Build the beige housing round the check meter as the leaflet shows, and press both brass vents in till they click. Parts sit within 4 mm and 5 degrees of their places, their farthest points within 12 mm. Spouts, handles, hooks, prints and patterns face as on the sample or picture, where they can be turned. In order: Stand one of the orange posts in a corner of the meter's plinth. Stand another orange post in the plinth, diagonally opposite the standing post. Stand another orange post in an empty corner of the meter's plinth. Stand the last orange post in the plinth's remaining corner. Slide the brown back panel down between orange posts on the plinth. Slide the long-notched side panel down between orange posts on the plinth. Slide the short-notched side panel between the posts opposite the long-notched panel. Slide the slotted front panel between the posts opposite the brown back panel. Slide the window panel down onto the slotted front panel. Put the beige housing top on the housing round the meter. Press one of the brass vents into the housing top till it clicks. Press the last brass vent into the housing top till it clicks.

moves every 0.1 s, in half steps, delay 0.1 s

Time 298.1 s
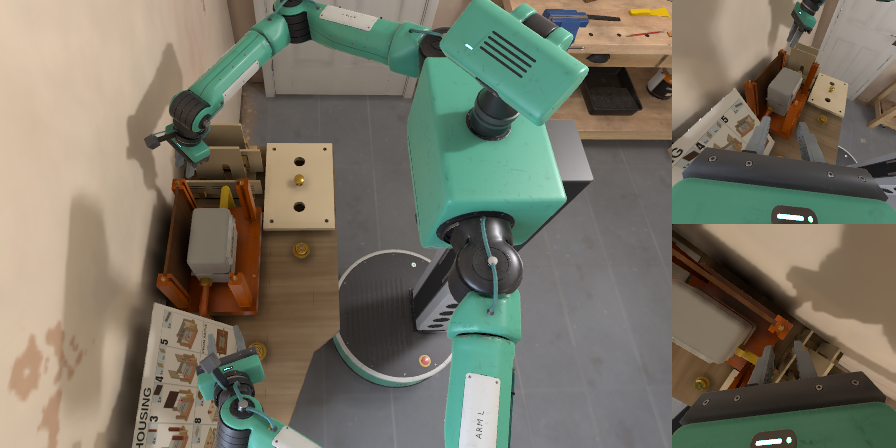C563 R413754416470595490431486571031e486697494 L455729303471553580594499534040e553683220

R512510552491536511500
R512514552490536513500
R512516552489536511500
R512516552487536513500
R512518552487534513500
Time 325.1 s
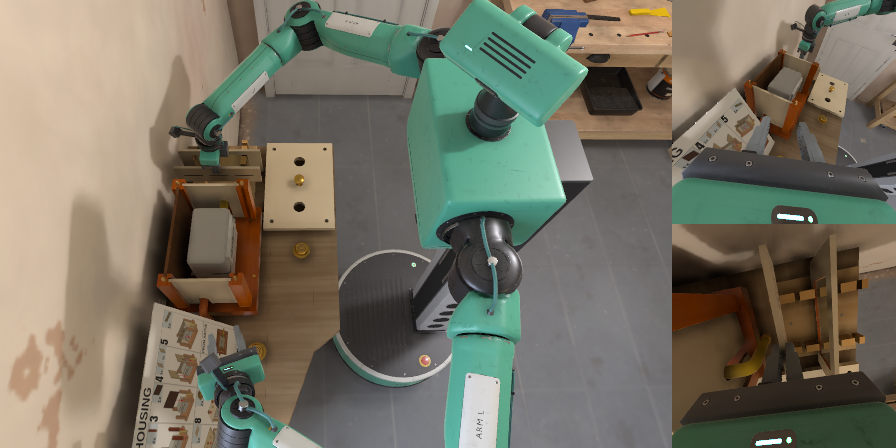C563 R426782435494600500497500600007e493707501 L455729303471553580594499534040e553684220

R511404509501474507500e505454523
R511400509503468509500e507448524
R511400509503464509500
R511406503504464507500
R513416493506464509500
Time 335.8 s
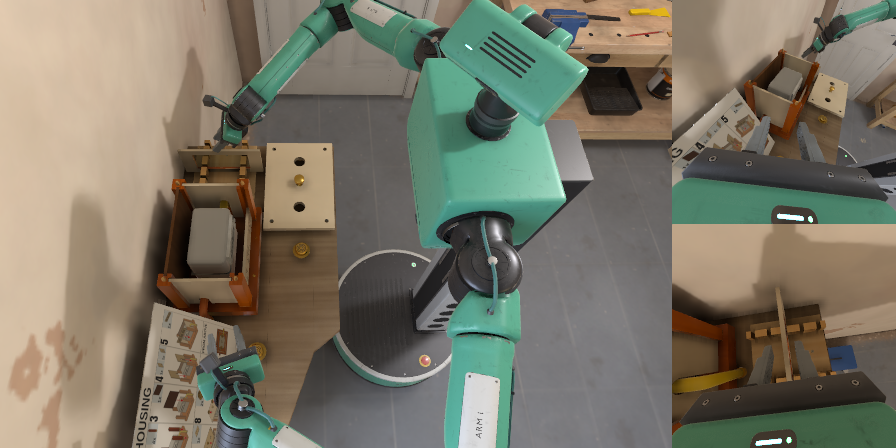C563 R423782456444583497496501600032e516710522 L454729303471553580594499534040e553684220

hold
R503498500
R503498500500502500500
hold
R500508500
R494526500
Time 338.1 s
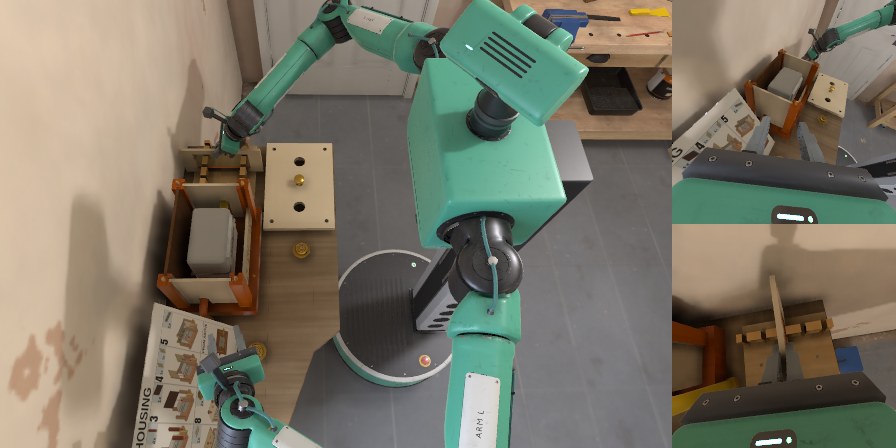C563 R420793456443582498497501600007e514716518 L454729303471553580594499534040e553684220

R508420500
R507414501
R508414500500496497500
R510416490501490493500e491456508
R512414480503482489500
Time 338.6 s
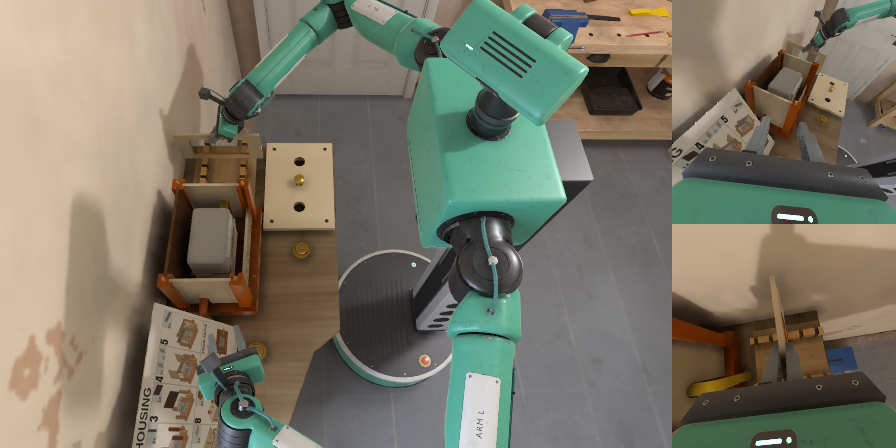C563 R421774456443582497496501600007e516708523 L455729303471553580594499534040e553684220

R512412472503474483500
R513410468503468480500
R513410465502466482500
R515410463500466483500
R515412466499466482500
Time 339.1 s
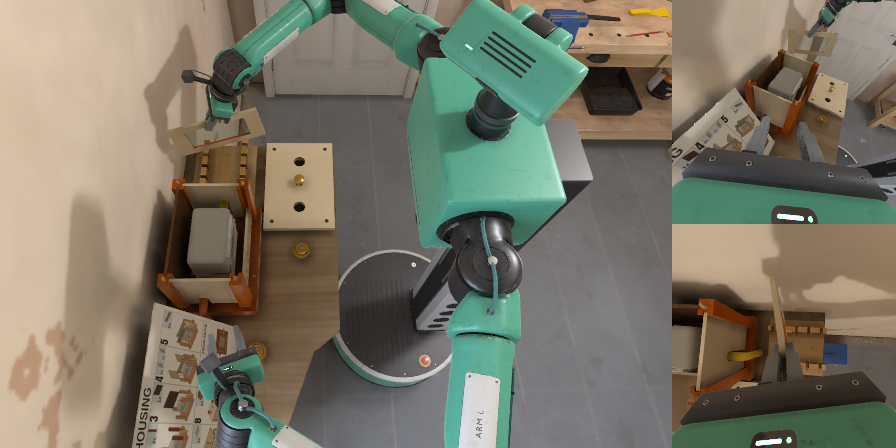C563 R424751449458590488473500596007e512696523 L454729303471553580594499534040e553684220

R515410466497466483500
R516418462496464484500
R517426455494464486500
R518440449494466486500
R519450445493464487500e464484468
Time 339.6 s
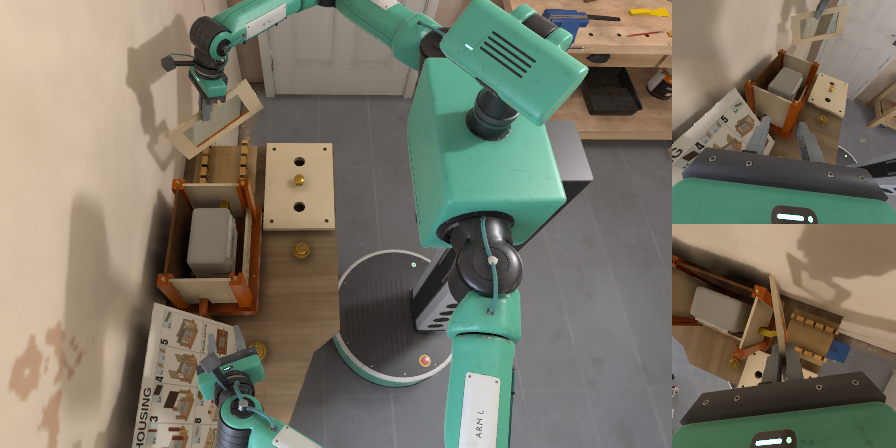C563 R428729438478594475444509582007e505689518 L454729303471553580594499534040e553684220

R520464438490464487500e462492464
R523476432489466489500e461500460
R525492425487466490500e461508457
R526504418486464491500
R528516411486466491500
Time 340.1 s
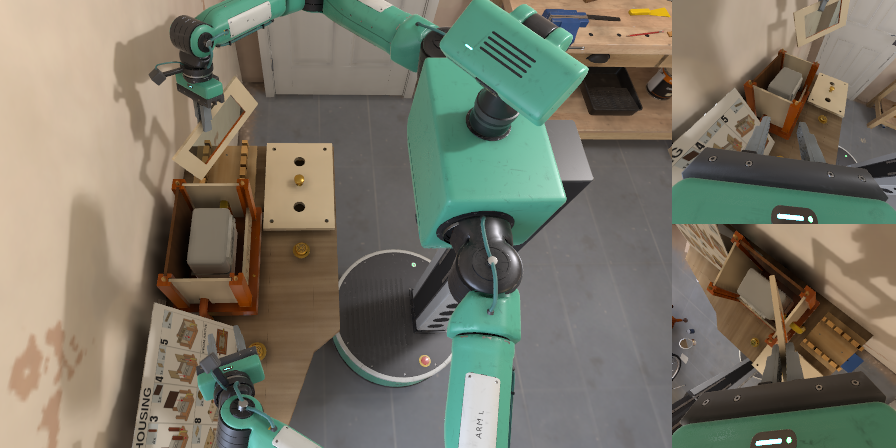C563 R433721421498593463422522559007e496687509 L454729303471553580594499534040e553684220

R528524408485466493500
R528528406482466493500
R529532404480468491500
R531532406480468494500
R531530408479470496500
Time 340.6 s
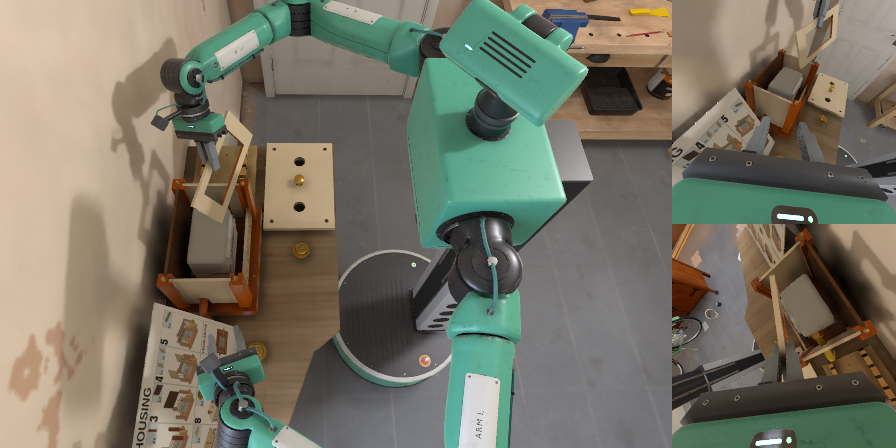C563 R440728396519586452411535528007e486696495 L454729303471553580594499534040e553684220

R528526417479474496500
R523522430482478496500
R518514449487484498500
R512510466492488500500
R507502485494494500500
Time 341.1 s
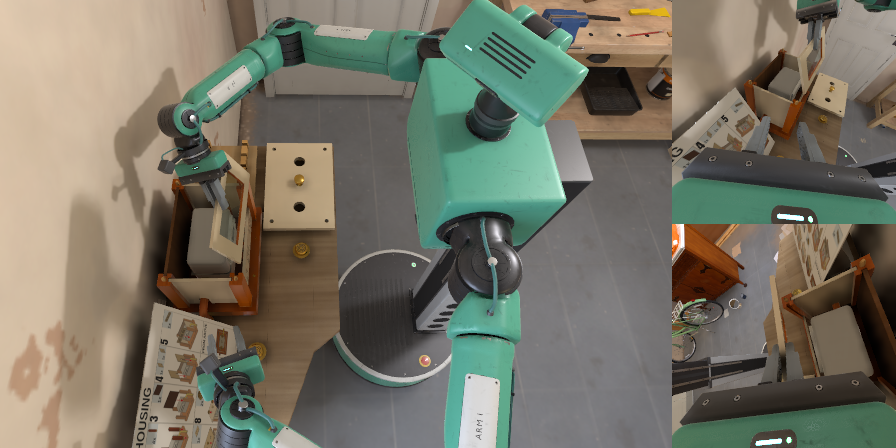C563 R445735375534576445409541501007e481706481 L454729303471553580594499534040e553684220

hold
hold
hold
R499508501
R494518500
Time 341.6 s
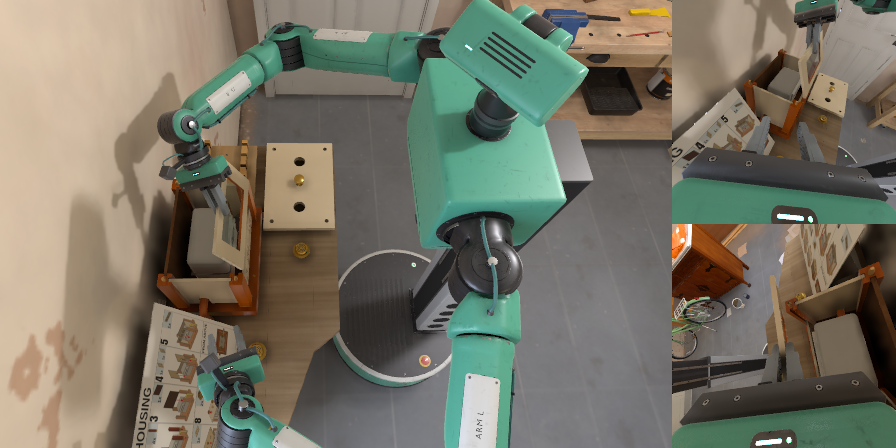C563 R446736373535575444409541497007e481707479 L454729303471553580594499534040e553684220

R490520498
R489516500
R490512501
R494508503
R497504500500500503500
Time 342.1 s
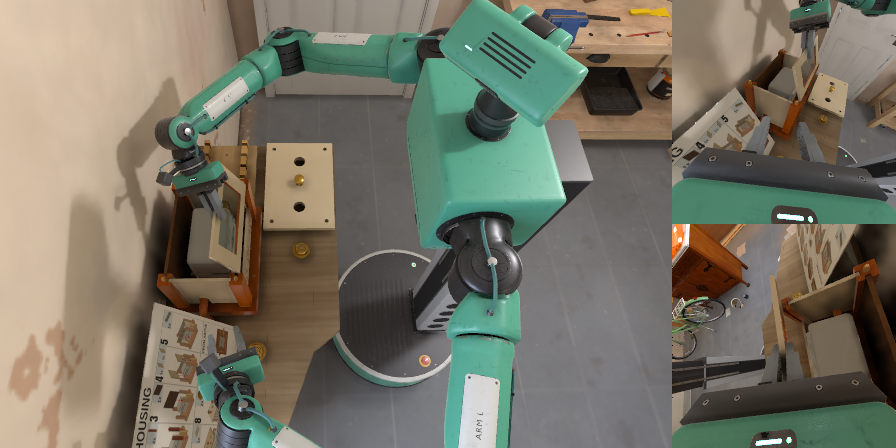C563 R443741372535575444409541497007e480709477 L454729303471553580594499534040e553684220

R500502500500500506500
R503500500500500508500
R508498503498500513500
R517496503498500521500
R524496504498500530500
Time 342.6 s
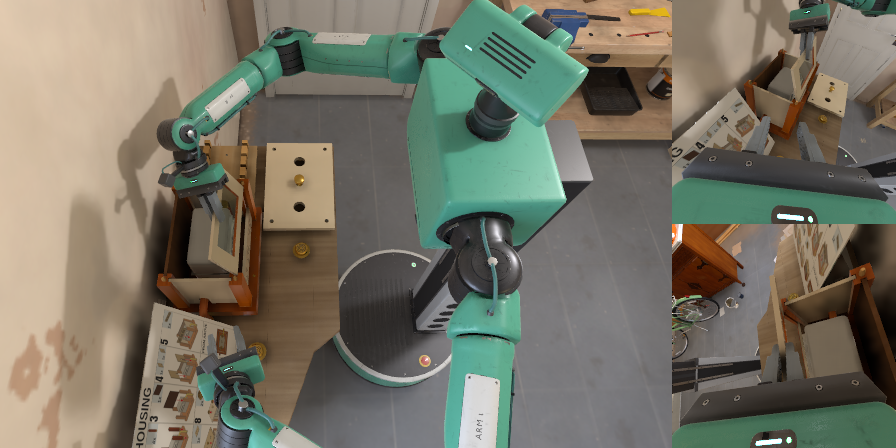C563 R443742372531577444407535497007e481709478 L454729303471553580594499534040e553684220

R527498505498500533500
R528500503498500533500
R527504505498500527500e512494530
R524506504500500523500
R517510503498500516500
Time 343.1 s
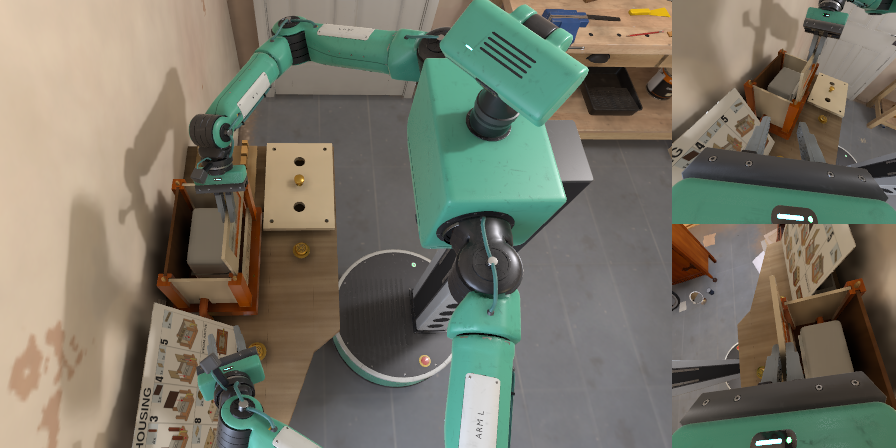C563 R449742372508581442400508497007e485708487 L455729303471553580594499534040e553684220

R511512503500500508500
R508508503500500503500
hold
hold
hold
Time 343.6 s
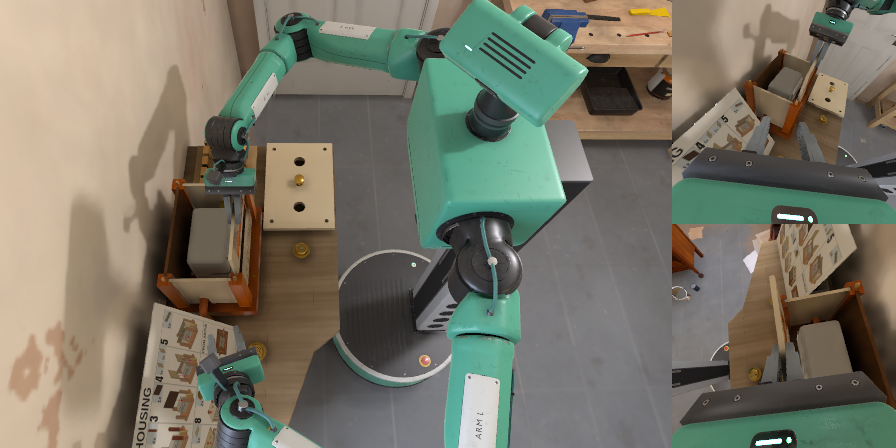C563 R451745372501582442400500497007e486709490 L454729303471553580594499534040e553684220

R503516503
R501534501
R501554501
R501564501
R501568501
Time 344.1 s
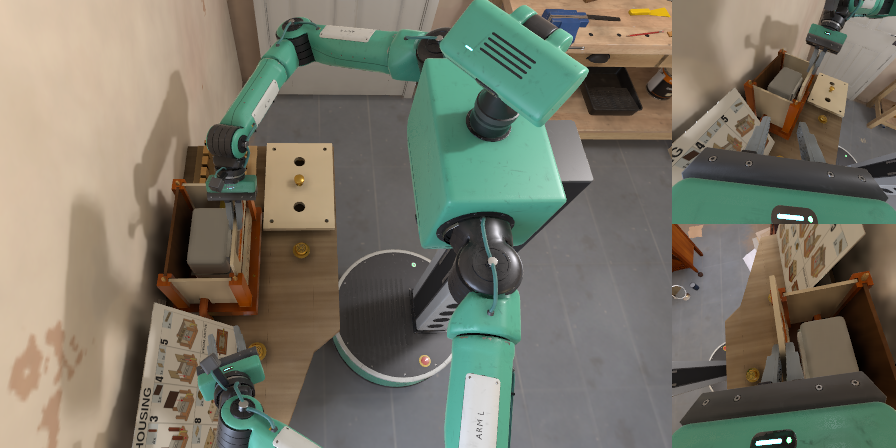C563 R451753372502582442400501497007e487712489 L455729303471553580594499534040e553684220

R501564501500500500500
R503550503
R503536503
R503528503
R503524503500500500523
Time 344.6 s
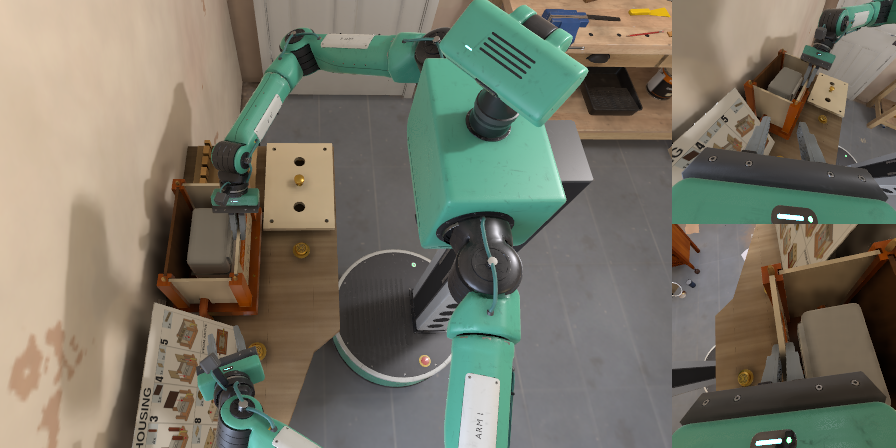C563 R451768372502582442400501497007e490719488 L454729303471553580594499534040e553684220

R503512503
hold
R501498501
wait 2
R503478506
R501456510
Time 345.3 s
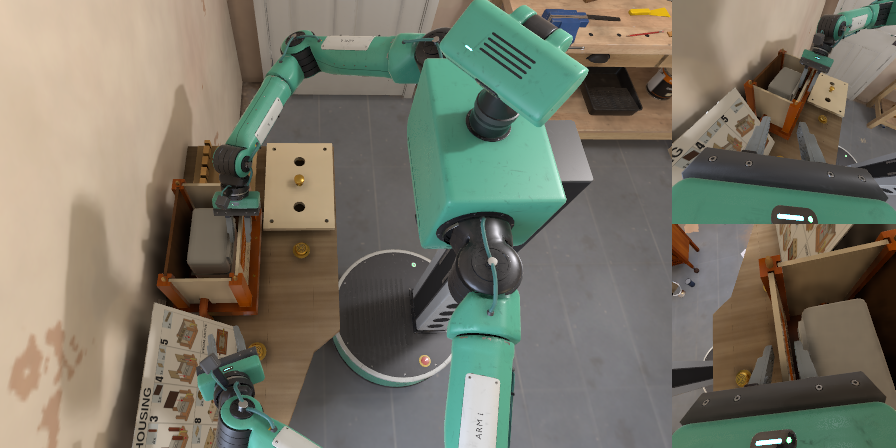C563 R451770372502582442400501497030e490721488 L454729303471553580594499534040e553684220

R504438516497500503500
R514436523497502506526
R538450539494506514500
R562474554490508521500
R574498564488508525500
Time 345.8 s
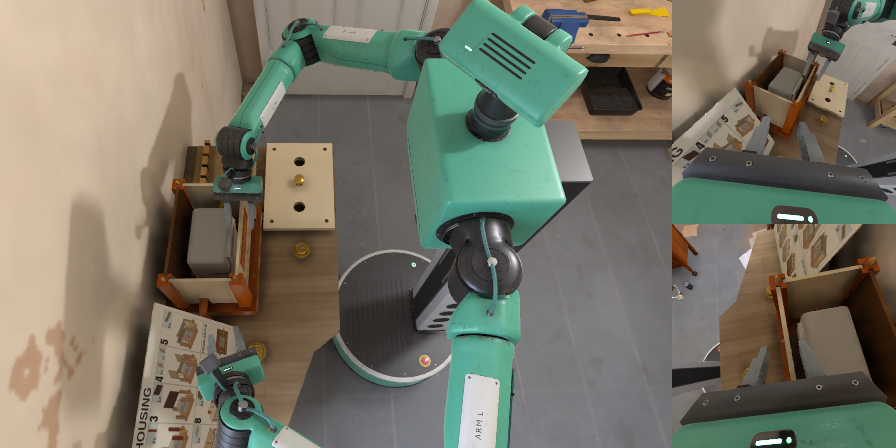C563 R454757377497580441400495499054e492715496 L454729303471553580594499534040e553684220

R576508569488510525500
R569522573491514517500
R559534577493518507500e593502575
R546546581496522499500e586492565
R536554585497526491500
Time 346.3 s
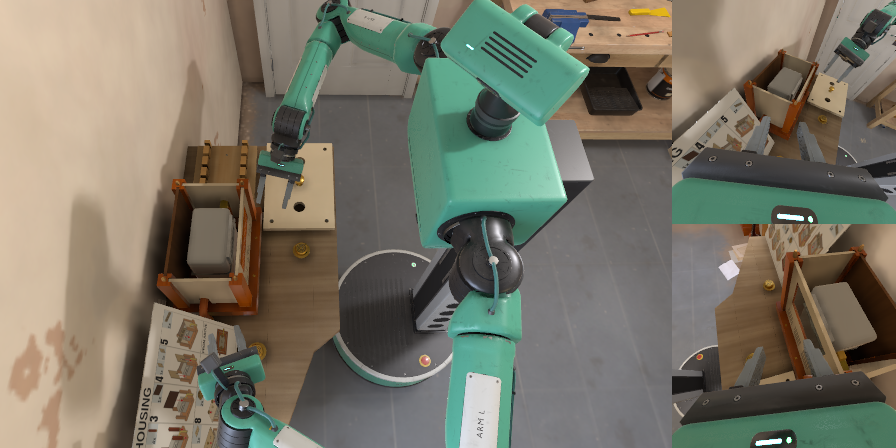C563 R472761395476573436403479512056e516717518 L455729303471553580594499534040e553684220

R529560587499526487500
R526562587500526486500
R527564588502528484500
R527562585500530486500
R526562587499530487500
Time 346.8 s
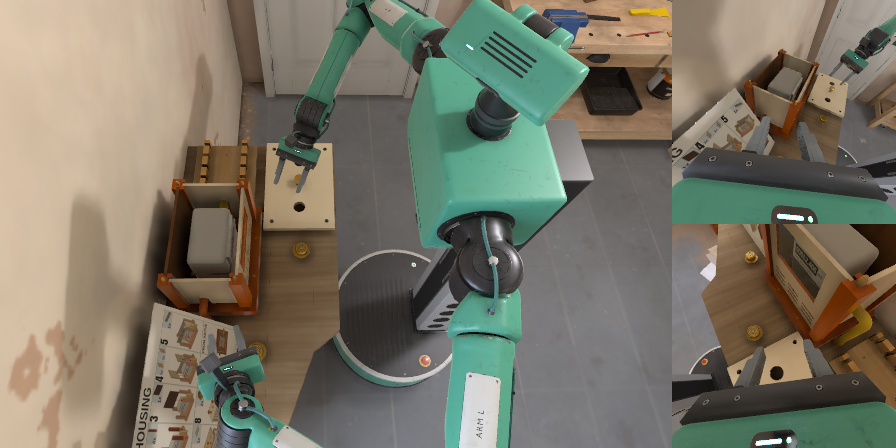C563 R480776417469575442407489536056e536713531 L455729303471553580594499534040e553684220

R526560587499528487500
R523556581500526489500
R522548568499524490500
R516536551499518493500
R511524534500512497500
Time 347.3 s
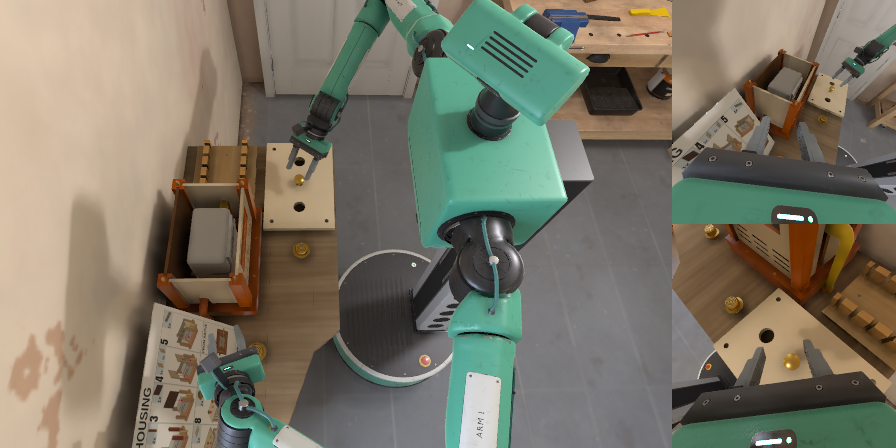C563 R486792438463578449418499558056e550708537 L455729304471553580594499534040e553684220

R505512517
R504502504
R503498500500500500500
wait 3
R501500499
hold
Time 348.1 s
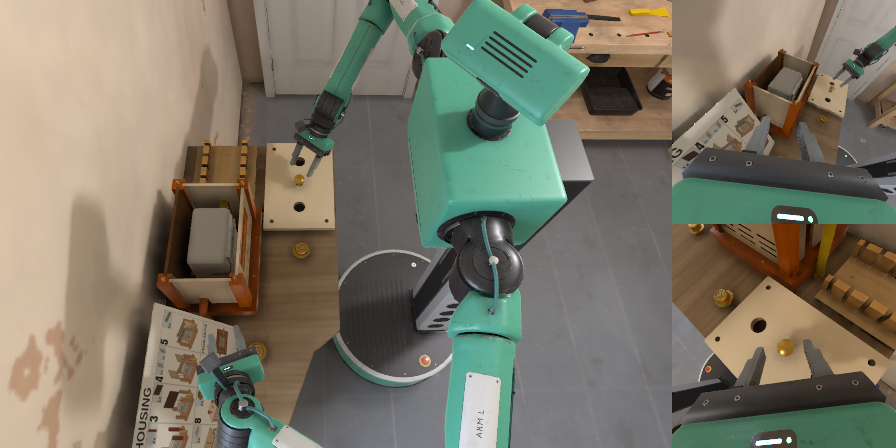C563 R487795443462579451422501562056e553707538 L454729304471553580594499534040e553684220

hold
hold
R496518493e485514493
R490538487
R489550486
R492550489
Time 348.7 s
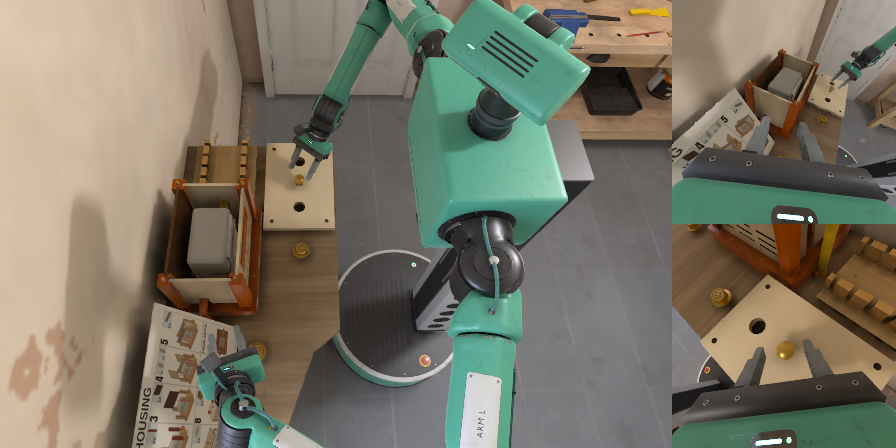C563 R486799441462579451422501562056e550710536 L455729303471553580594499534040e553684220

R496544490
R497534494
R501520499
hold
hold
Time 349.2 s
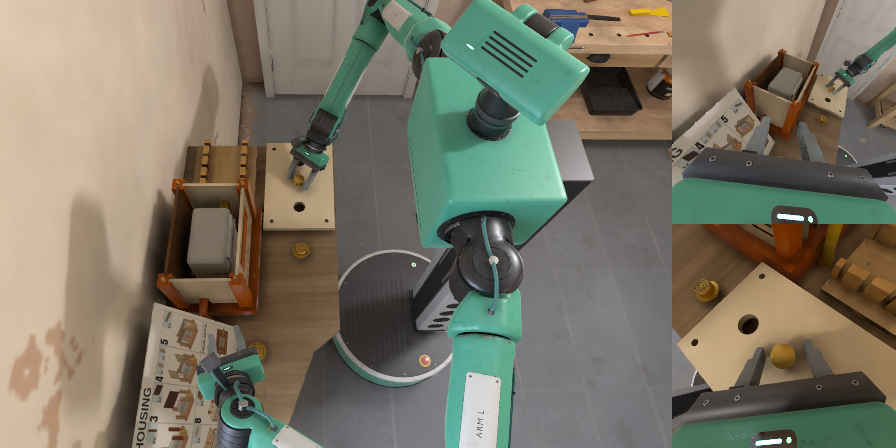C563 R484809439462578451422501562056e548718533 L455729304471553580594499534040e553684220

R501498501500500500460
R501498501500500500460
R501498501500500500460
R501498501500500500467
hold
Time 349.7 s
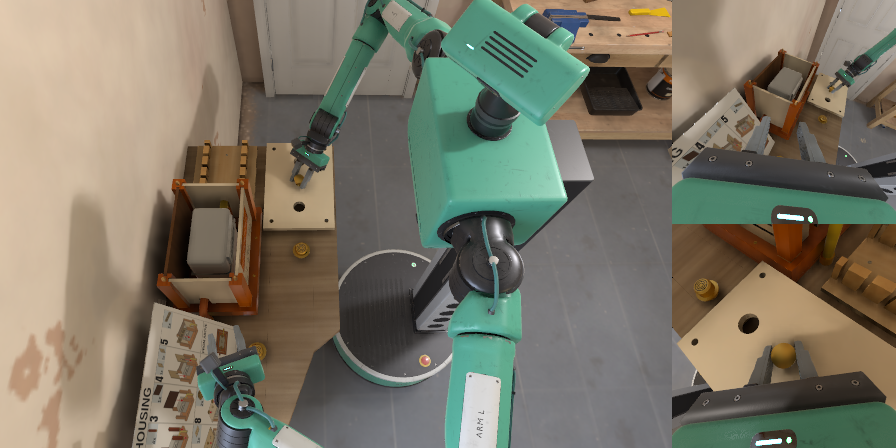C563 R484810439462579451422501562031e548718533 L454729303471553580594499534040e553684220

hold
R503478500
R504454499
R502428490500496497500
R502410484503492494500
R500396477503488494500
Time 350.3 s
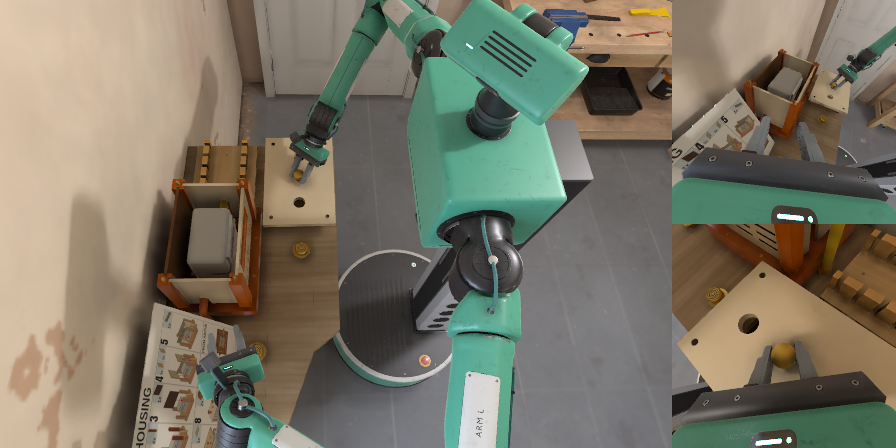C563 R484800438465580451421502561031e548714534 L454729304471553580594499534040e553684220

R496392473503486494500e474458505
R495390472504484493500
R493388470504484493500
R496388470503484492500
R496390470503484492500
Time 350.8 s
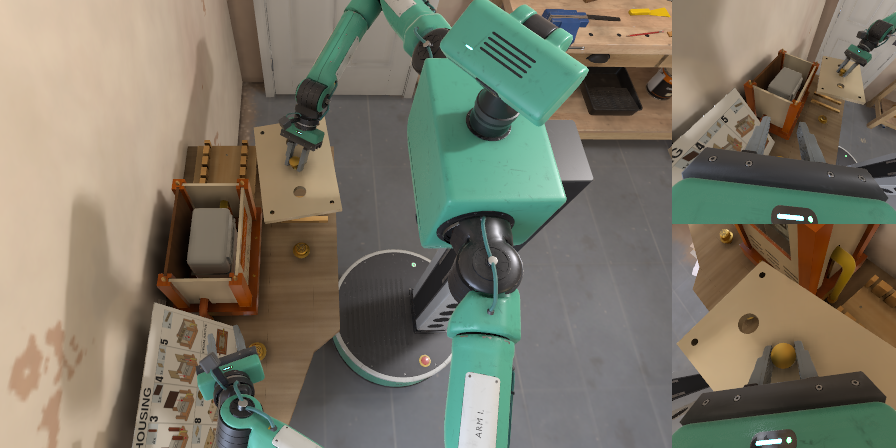C563 R483772431477584451414506550031e543704536 L454729304471553580594499534040e553684220

R495390469501482493500
R490394467500484494500
R479402456500490497500e435494474
R464418443500496500500e417502461
R446446430500504506500e407516448
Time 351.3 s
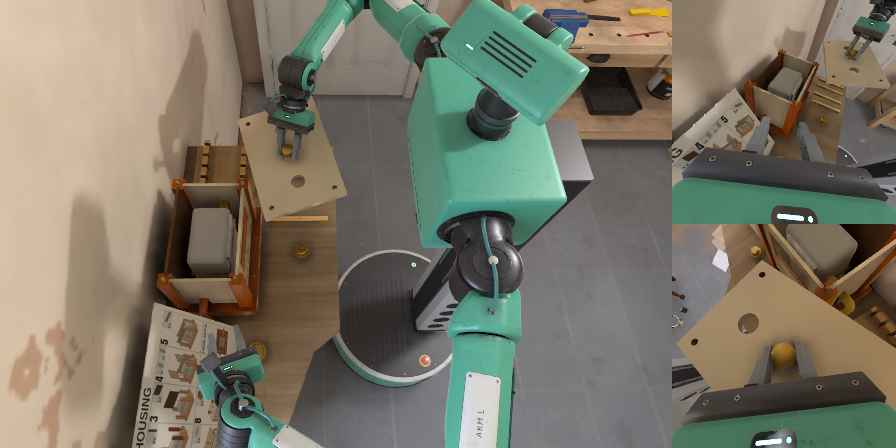C563 R479747422489586451408510539031e531701533 L455729304471553580594499534040e553684220

R432472421500510511500e407528440
R426488419497514514500e413532431
R423496421496514513500e420532427
R420498427494514508500e429526430
R419500431496514507500e433522426
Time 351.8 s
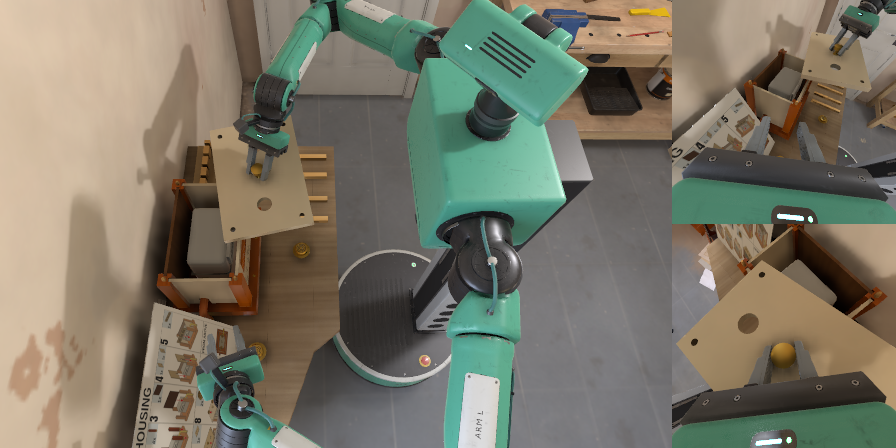C563 R460742402476584452412503548031e508707517 L454729303471553580594499534040e553684220

R416500431494514506500e437520424
R419500431494512506500e444518426
R416500431494512506500e447514423
R419500434494512506500
R430506443494512506500
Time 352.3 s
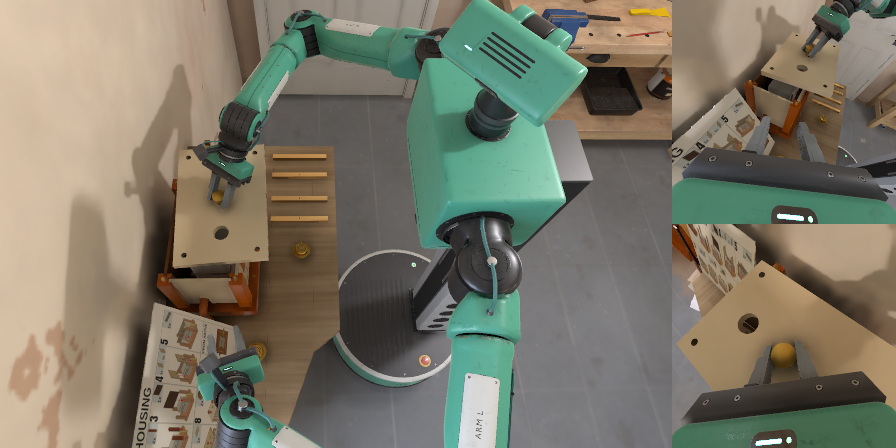C563 R438743383467581452418501558031e492712497 L454729303471553580594499534040e553684220

R447512457494508506500
R469520477497506503500
R489522494
R500514503
R501502504499500501500
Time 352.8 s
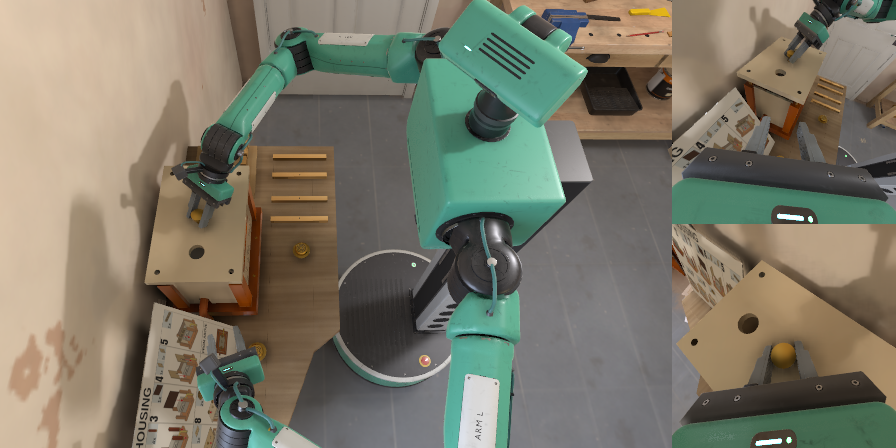C563 R427749374463579452422501562031e486716485 L454729303471553580594499534040e553684220

hold
hold
hold
hold
R504494504
hold
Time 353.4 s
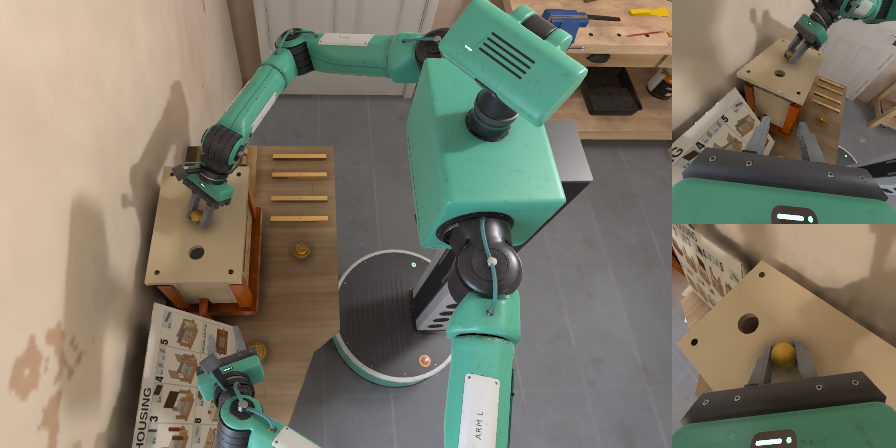C563 R427749374462579452422501562031e487716485 L454729303471553580594499534040e553684220

R504494504
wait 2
R506508503
R508522500
R508526500
R504520501
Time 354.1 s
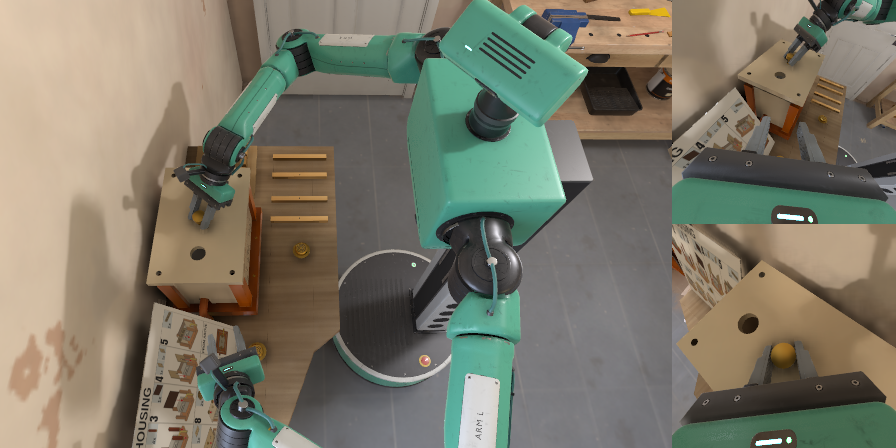C563 R428752374462579451422501562031e487718485 L454729303471553580594499534040e553684220

R503516503
R504516504
hold
R504502504500498500500
hold
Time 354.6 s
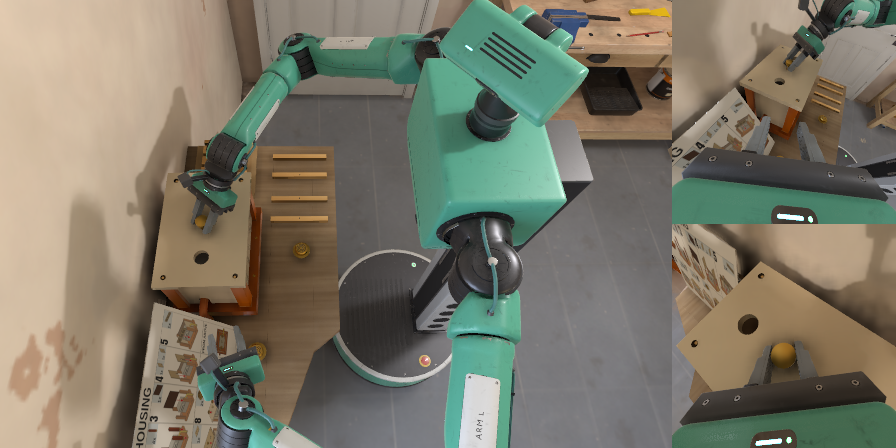C563 R428756374462579451422501563031e488720485 L455729303471553580594499534040e553684220

hold
R503504503501498499523
hold
hold
hold
R503496503
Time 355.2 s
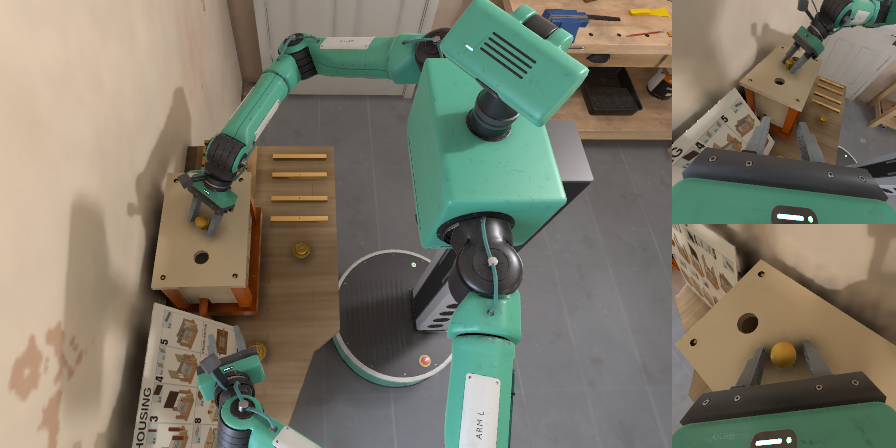C563 R428757374463579452422501562054e488720485 L455729303471553580594499534040e553684220

R504480507
R507460510499502501500
R517440514499500501500
R531436517499496501503
R559456518503486503500
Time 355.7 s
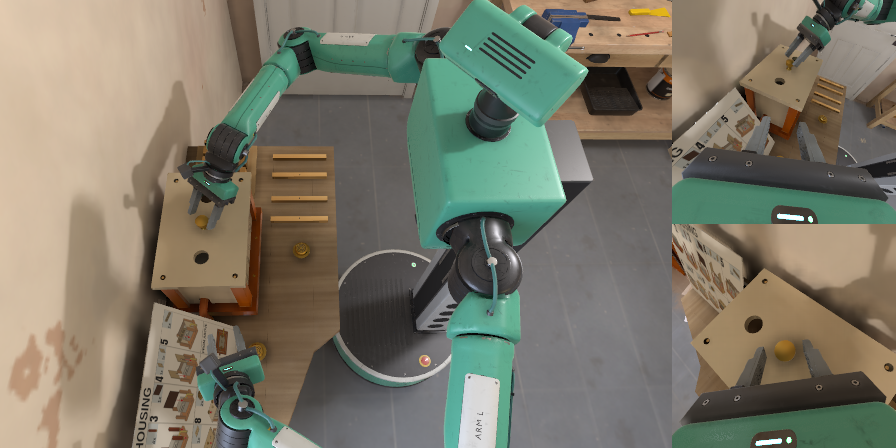C563 R430748376462579451422501562054e488717487 L454729303471553580594499534040e553684220

R587486518504478504500e519488540
R602506515504472507500e526496544
R606516517504468507500
R609524517504468507500
R607528515503470506500
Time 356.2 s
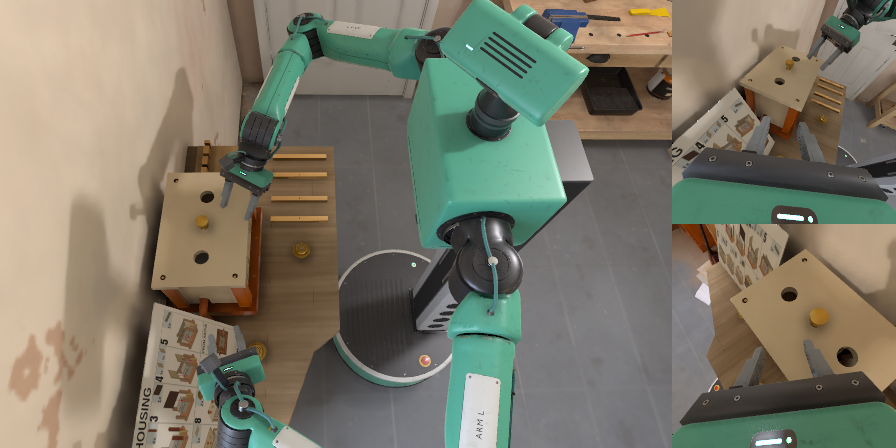C563 R454747380469579446410494543057e494715498 L455729303471553580594499534040e553684220

R602540515501472504500
R595552517500476503500
R576572515500484500500e539528526
R558586513497490497500e538532519
R542596512497496494500e539538515
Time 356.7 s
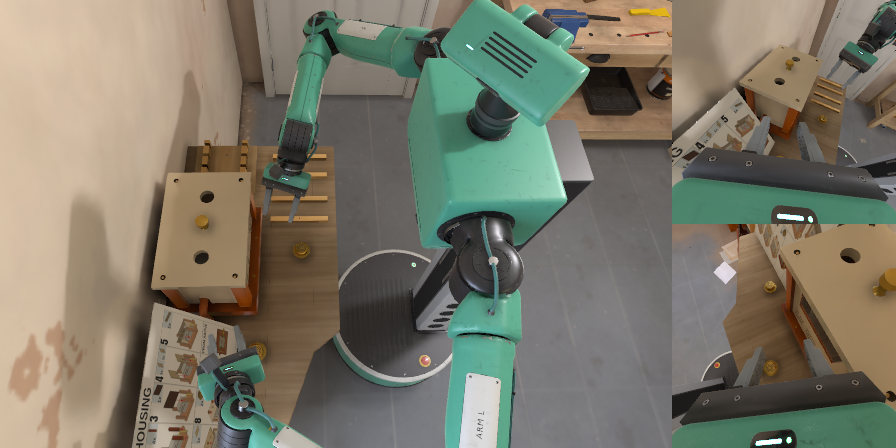C563 R477761384478578442403491524057e504720507 L455729303471553580594499534040e553684220

R535600513497500494500e540540509
R535602513497500491500e537538506
R534600512496500493500e535536505
R531592512497500494500
R528580512499500496500
